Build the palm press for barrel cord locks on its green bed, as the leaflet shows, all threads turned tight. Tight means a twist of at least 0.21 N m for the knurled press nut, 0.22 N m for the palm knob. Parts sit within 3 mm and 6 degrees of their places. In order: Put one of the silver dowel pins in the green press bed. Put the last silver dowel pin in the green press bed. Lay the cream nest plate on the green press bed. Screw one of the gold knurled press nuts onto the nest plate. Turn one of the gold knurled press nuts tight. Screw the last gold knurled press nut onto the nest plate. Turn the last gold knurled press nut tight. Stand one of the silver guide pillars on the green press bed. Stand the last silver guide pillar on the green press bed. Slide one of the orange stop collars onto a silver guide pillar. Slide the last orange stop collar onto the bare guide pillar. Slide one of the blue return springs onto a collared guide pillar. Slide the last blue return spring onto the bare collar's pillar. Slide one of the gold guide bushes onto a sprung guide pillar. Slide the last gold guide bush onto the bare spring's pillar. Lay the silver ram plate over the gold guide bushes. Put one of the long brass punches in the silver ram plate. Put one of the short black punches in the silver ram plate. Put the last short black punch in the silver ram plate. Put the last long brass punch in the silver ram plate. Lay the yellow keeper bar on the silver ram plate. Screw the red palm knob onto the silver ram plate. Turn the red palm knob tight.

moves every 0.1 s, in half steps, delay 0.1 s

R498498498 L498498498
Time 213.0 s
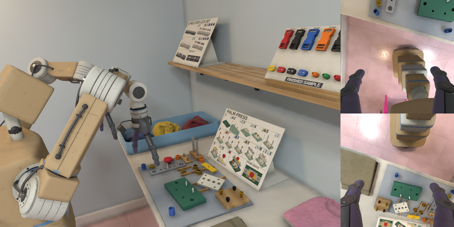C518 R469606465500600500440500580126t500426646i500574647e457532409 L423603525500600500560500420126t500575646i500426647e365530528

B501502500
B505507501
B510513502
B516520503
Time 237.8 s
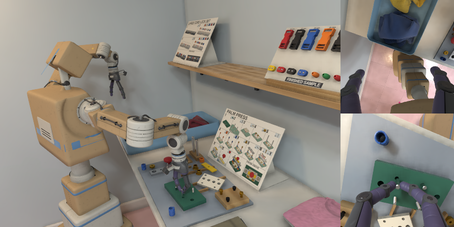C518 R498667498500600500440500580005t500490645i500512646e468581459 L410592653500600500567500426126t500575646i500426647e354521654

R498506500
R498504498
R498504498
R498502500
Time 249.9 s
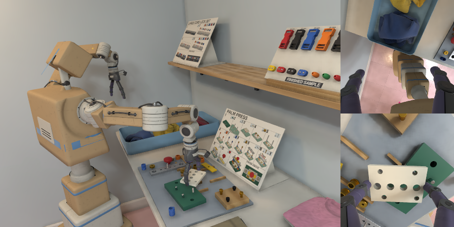C518 R512662516500600506448505415101t500441647i500558647e480574473 L410592653500600500567500426126t500575646i500426647e354521654

R472496489498460498500
R473496491498460498500
R475498491498462498500
R474498489498462498500
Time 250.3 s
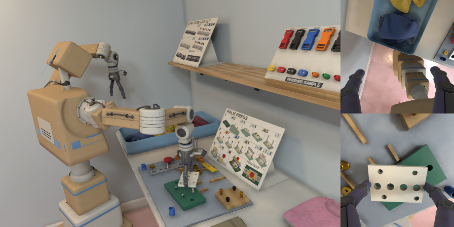C518 R506662513500600504478504402101t500441647i500558647e478575470 L410592653500600500567500426126t500575646i500426647e354521654

R474500489498462500500
R477504491498460500500
R481508494498460500500
R490510497498462498500
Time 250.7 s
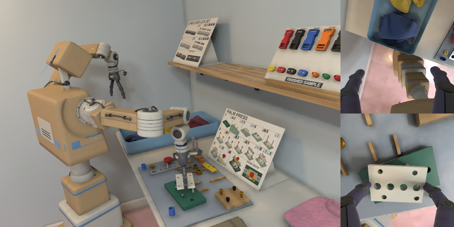C518 R502663511499600502507502400101t500441647i500558647e476577467 L410592653500600500567500426126t500575646i500426647e354521654

R494510499498460498500
R496506500498460498500
R496500500498470500500
R498498500500484500500
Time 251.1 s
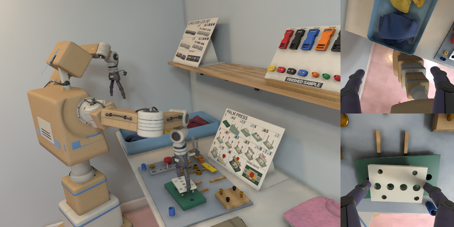C518 R500666511500600501531501405101t500441647i500558647e476577468 L410592653500600500567500426126t500575646i500426647e354521654

R498496500
hold
hold
R498498498
R498502496
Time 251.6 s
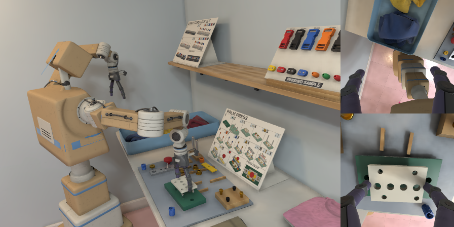C518 R500666511500600500541501409101t500441647i500558647e477577468 L410592653500600500567500426126t500575646i500426647e354521654

R498506496
R498504498
R498502500
R496502500
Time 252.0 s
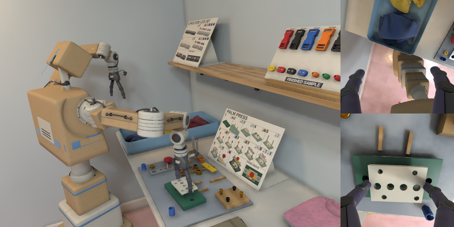C518 R501668510499600500541501409101t500441647i500558647e476577468 L410592653500600500567500426126t500575646i500426647e354521654

R496502500
hold
R498498500
R498500500
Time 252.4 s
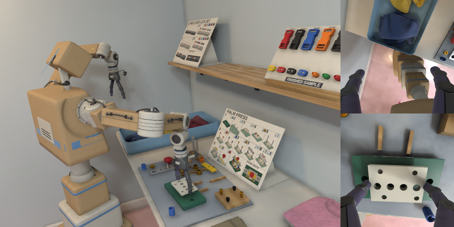C518 R500669510499600500541500409101t500441647i500558647e477577468 L410592653500600500567500426126t500575646i500426647e354521654

R498502500
R498502500
R496502499
R496504499
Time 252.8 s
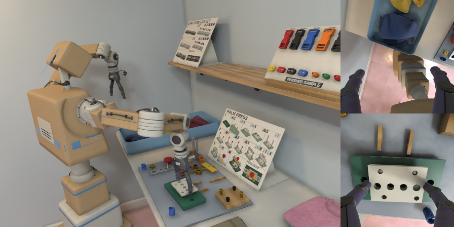C518 R501670510500600500541501409101t500441647i500558647e477578468 L410592653500600500567500426126t500575646i500426647e354521654

R496506500
R498508500
R498506500
R498504500
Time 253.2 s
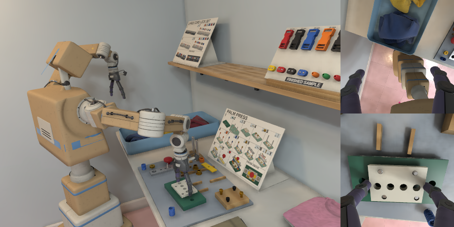C518 R500671510499600500541501409101t500441647i500558647e477578469 L410592653500600500567500426126t500575646i500426647e354521654

hold
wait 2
Rt500525500i500461497
R498498500t500504501i500493501
Rt500498500i500502500
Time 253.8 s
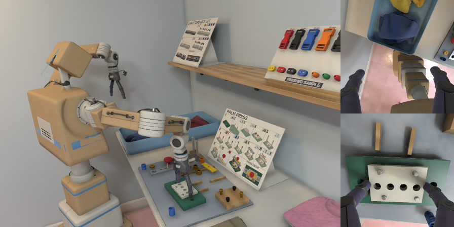C518 R500673510500600500541501409101t500440647i500558647e477578469 L410592653500600500567500426126t500575646i500426647e354521654

Rt500497500i500504500
Rt500492499i500508500
Ri500509500
Rt500496500i500504500
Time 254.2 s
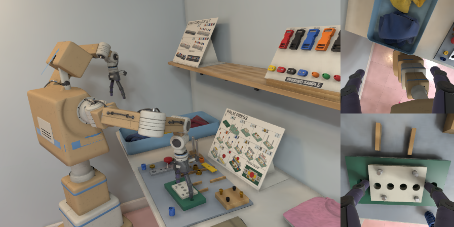C518 R501673510500600500541501409114t500434646i500564647e477578469 L410592653500600500567500426126t500575646i500426647e354521654

hold
R496490500t500502501
R496478500t500501500
R498472500t500501500
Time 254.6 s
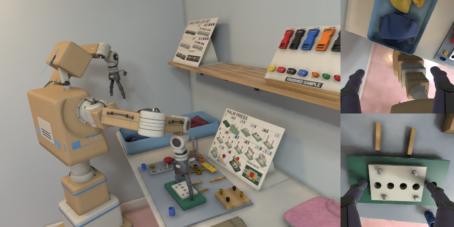C518 R500672510500600500541501409118t500432646i500567647e477578469 L410592653500600500567500426126t500575646i500426647e354521654

R498480498
hold
hold
R496494500t500503500i500498500
R494486503500502500500t500511500i500489500
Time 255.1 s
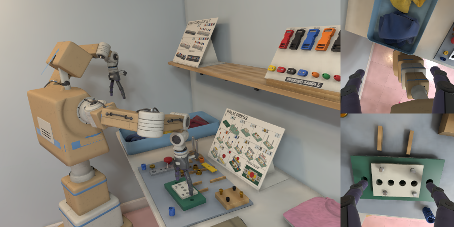C518 R501669510500600500541501409117t500433646i500567647e477578468 L410592653500600500567500426126t500575646i500426647e354521654

R490472513500508500500t500511500
R480460531498516500500t500509499i500490499
R463466559498520500500t500505499i500490499
R450482581500522500500t500504500i500489500
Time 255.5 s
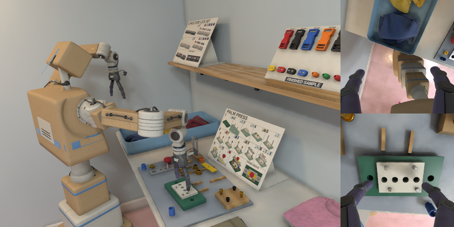C518 R499664513500600500536500407095t500444646i500556647e477577469 L410592653500600500567500426126t500575646i500426647e354521654

R443494592500522500500t500505500i500488500
R441498594500522500500t500507500i500488500e545478587
R439500596500522502500t500508500i500488500
R441498594500522502500t500508500i500488500
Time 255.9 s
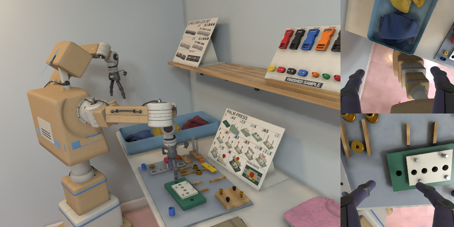C518 R490663528500600500523500403079t500449646i500545647e486573483 L410592654500600500567500426126t500575646i500426647e354521654

R441500594502522500500t500508500i500488500
R441500592502522500500t500507500i500495500
R441500594502522502500t500511500i500495500e508496616
R441502594500522502500t500512500e499494621
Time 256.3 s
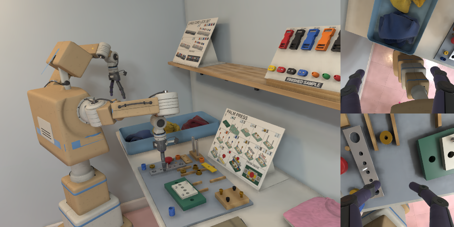C518 R476663551500600500505500400054t500460646i500531647e492571506 L410592654500600500567500426126t500575646i500426647e354521654

R443508594500522500500t500508499i500486497
R443514590502522500500t500503500i500499500
R453520574502522500500t500509498i500487497
R461524561502522500500t500501500i500505501
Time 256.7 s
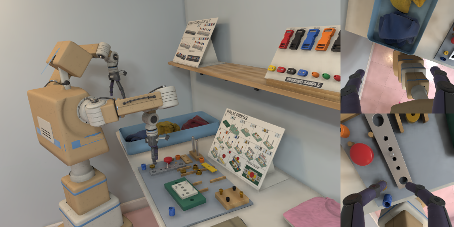C518 R466665568500600499492499400037t500470646i500524646e490572531 L410592654500600500567500426126t500575646i500426647e354521654

R475524539500520500500i500505501
R484520520502520500500
R493510507502512500500t500498501
hold
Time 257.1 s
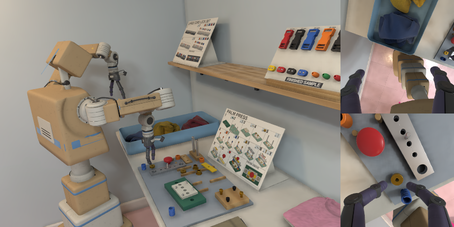C518 R459670579500600499477499403037t500472645i500525646e486577542 L410592654500600500567500426126t500575646i500426647e354521654

hold
hold
R498496500
R498498500
R498508498
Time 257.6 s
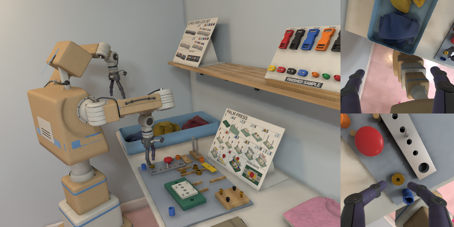C518 R459671580500600500473500404040t500471646i500528647e486577542 L410592654500600500567500426126t500575646i500426647e354521654

R497518494
R497526494
R498526496
R498518498
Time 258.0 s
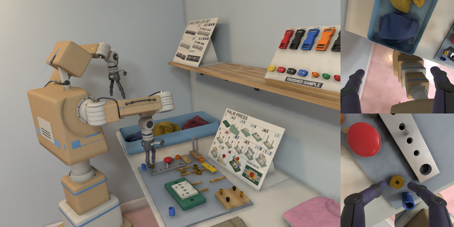C518 R459676579500600500473500404040t500471646i500528647e486580542 L410592654500600500567500426126t500575646i500426647e354521654

R498510500
hold
hold
hold
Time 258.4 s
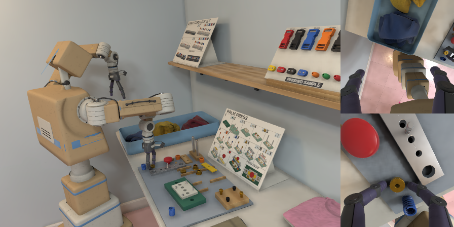C518 R459678579500600500473500404040t500471646i500528647e486582542 L410592654500600500567500426126t500575646i500426647e354521654

Rt500505500i500495500
hold
Rt500505500i500495500
Rt500505500i500495500
Rt500505500i500495500
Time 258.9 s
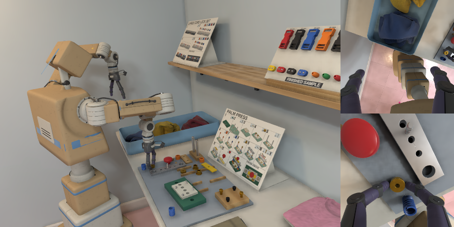C518 R459678579500600500473500404030t500476646i500523647e486582542 L410592654500600500567500426126t500575646i500426647e354521654

R498498498t500505500i500495500
Rt500501500i500499500
Rt500506498i500491497
Rt500512495i500482493
Rt500516493i500477490
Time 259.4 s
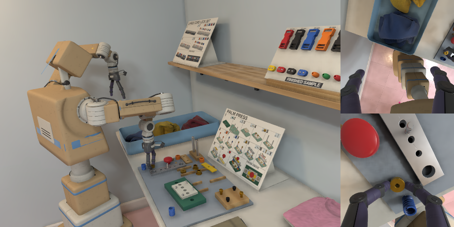C518 R459678579500600500473500404024t500480646i500520647e486582542 L410592654500600500567500426126t500575646i500426647e354521654

R498492498t500515494i500478491
R498484498t500515494i500477491
R503472496500498500500
R508458485500494500500
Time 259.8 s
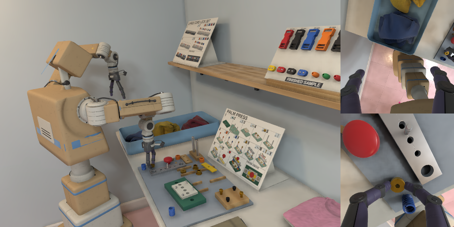C518 R459677579500600500473500404022t500481645i500520646e486581542 L410592654500600500567500426126t500575646i500426647e354521654

R524450465500490500500
R541456442500488500500
R553464427500488500500
R559472420498488500500e518472403
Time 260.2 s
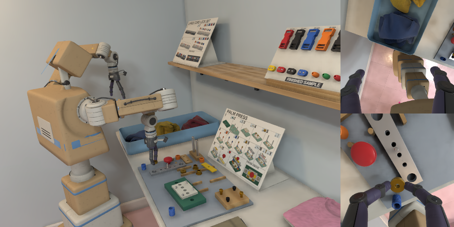C518 R465668571500600501480501402022t500481645i500520646e489575532 L410592654500600500567500426126t500575646i500426647e354521654

R560478418498488500500
R558484418498488500500
R558488416500488498500
R560490416500488498500
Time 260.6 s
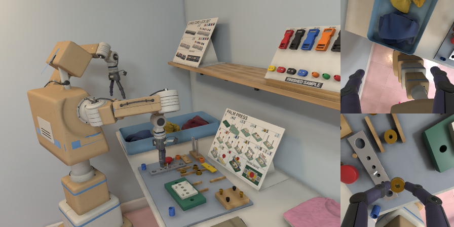C518 R478664554499600500489500401022t500481645i500520646e492571511 L410592654500600500567500426126t500575646i500426647e354521654

R560492418500488500500
R560490418498488500500
R558490418498488498500
R560490418500488498500
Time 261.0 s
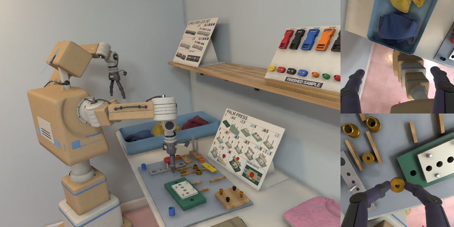C518 R490663538499600500496500400022t500481645i500520646e488572490 L410592653500600500567500426126t500575646i500426647e354521654

R555494425500488498500
R545498440500488498500
R529506460498488498500
R512512480498488498500
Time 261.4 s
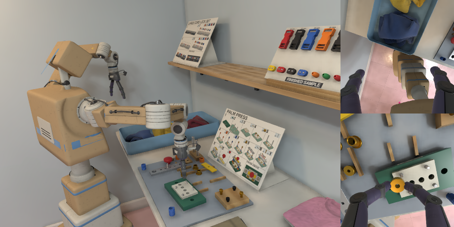C518 R502662523499600501505501400022t500481645i500520646e483574477 L410592653500600500567500426126t500575646i500426647e354521654

R501512494498490498500
hold
hold
hold
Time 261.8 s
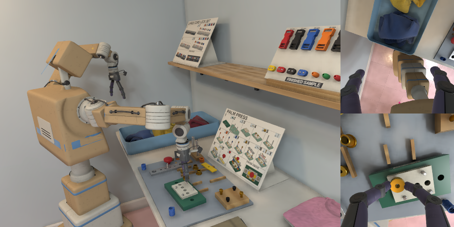C518 R504665520500600500512500401022t500481645i500520646e482575477 L410592654500600500567500426126t500575646i500426647e354521654

R496498500
R496502500
R496504500
R498506500
R498504500
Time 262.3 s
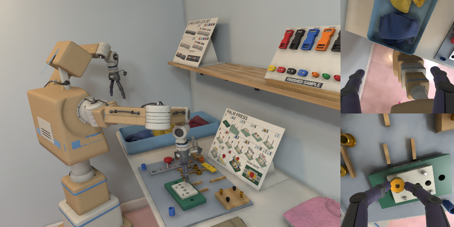C518 R503666520500600499511499401022t500481645i500520646e483575477 L410592653500600500567500426126t500575646i500426647e354521654

R498504500
R498502500
R498502500
R498502500
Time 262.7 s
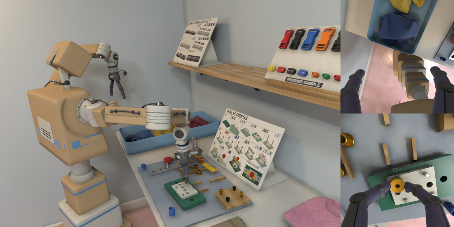C518 R503668521500600500511500401022t500481645i500520646e483575477 L410592653500600500567500426126t500575646i500426647e354521654

R496504500
R496504500
R498502500
R498500500
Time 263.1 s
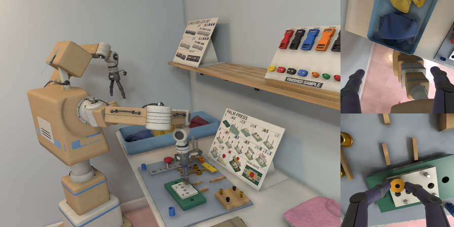C518 R503669521500600500511500401022t500481645i500520646e483576478 L410592653500600500567500426126t500575646i500426647e354521654

hold
hold
R498498498502546500500
R498498500502592500500e502498504 Le504504498
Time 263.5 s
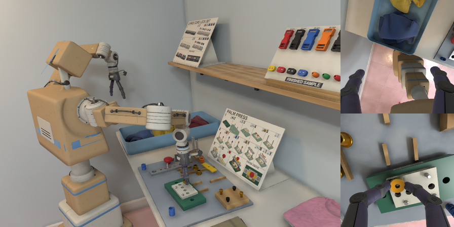C518 R503670521500600500509500400022t500481645i500520646e483576478 L410592653500600500567500426126t500575646i500426647e354521654

R498498500500612500500
R498498500500614500500
R500498498500614500500
R500498498500614500500
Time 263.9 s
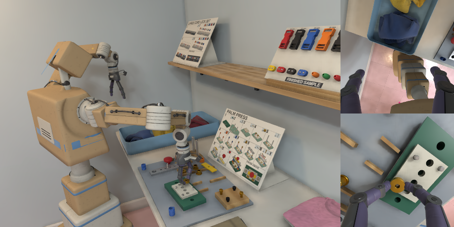C518 R504670521500600500443500418022t500481645i500519646e483576477 L410592654500600500567500426126t500575646i500426647e354521654

R498498498498614500500
R498498498498616500500
R498498498500614500500e504498503
R498498498500616498500
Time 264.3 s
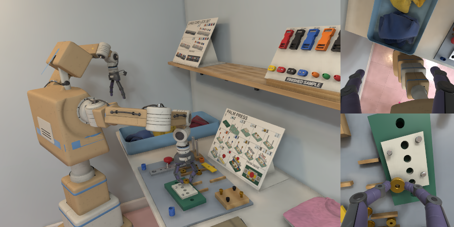C518 R504670521500600500400500495022t500481645i500519646e483577478 L410592654500600500567500426126t500575646i500426647e354521654

R498498498500614500500
R498498496500616500500
R498498496500616500500
R498498496500612500500
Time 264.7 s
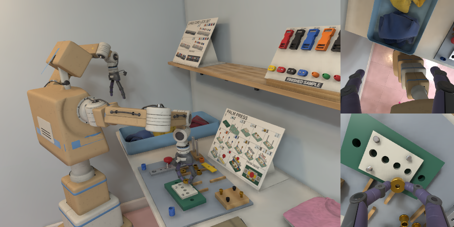C518 R504670521500600500429500571022t500481645i500520646e483577477 L410592654500600500567500426126t500575646i500426647e354521654

R498498496500612500500
R496498499498616500500e505498505
R496498499498616500500
R496498499500614500500
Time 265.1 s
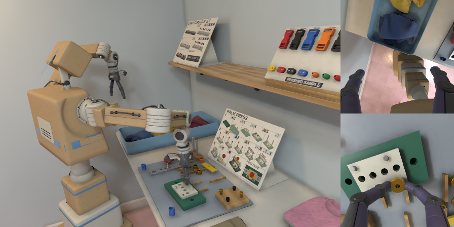C518 R504670520500600500502500600022t500481645i500520646e483578477 L410592653500600500567500426126t500575646i500426647e354521654

R496498499500614500500
R496498499500614500500
R496498499500612500500
R496498499500614500500e502498502
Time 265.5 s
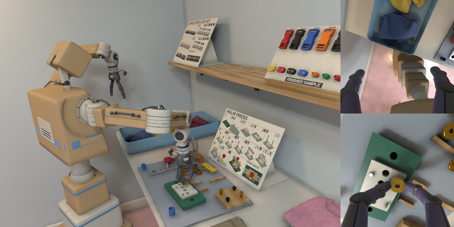C518 R504670520500600500575500567022t500481645i500520646e482579477 L410592654500600500567500426126t500575646i500426647e354521654

R496498500500616500500
R496498500500608500500
R496498500500570500500
hold
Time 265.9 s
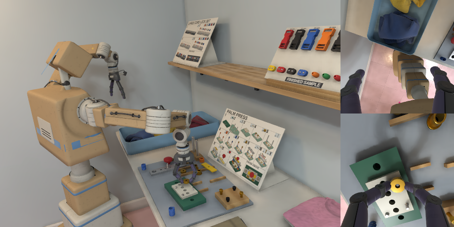C518 R503670520500600500600500502022t500481645i500520646e482579477 L410592653500600500567500426126t500575646i500426647e354521654

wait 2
Rt500507498i500488496
Rt500499500i500499500
R498498500500496500500t500498500i500502500
R498498500500486500500t500496500i500504500
